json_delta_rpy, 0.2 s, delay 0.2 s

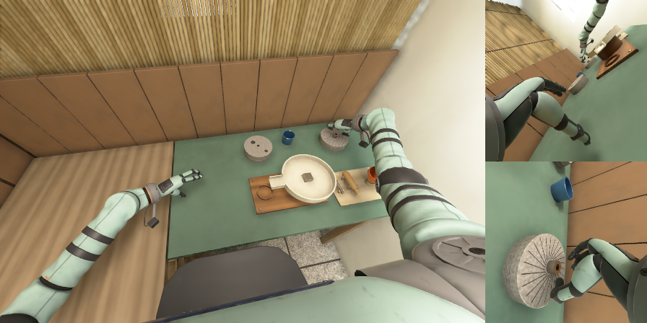R 589 -547 59, 33 -33 -88, 70 71 0, 26, tips 13 12 91, 13 66 92, 5 36 62. L 418 108 63, 29 -50 -82, -41 71 -58, 81, tips 13 10 103, 18 -89 104, 3 -89 105. Base. Camera 99 -14 612, 58 -11 -81, -17 -98 1

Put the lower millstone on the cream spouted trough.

{"right": {"position": {"x": 0.4, "y": -0.5, "z": -6.9}}}
